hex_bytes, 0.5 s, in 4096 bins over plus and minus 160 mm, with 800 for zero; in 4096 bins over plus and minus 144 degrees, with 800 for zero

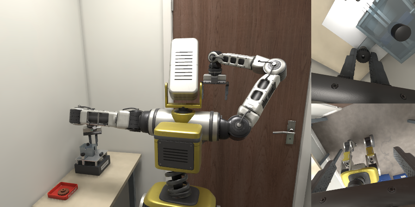R 302 242 1152, 0 100 0, 96 0 -29, 110. L -413 573 1340, 0 100 0, -98 0 -21, 24. Base. Camera 707, -1 23 97, 100 2 0

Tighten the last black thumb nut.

8008008008008008000007FF7FE7CD800800802A4B800800800
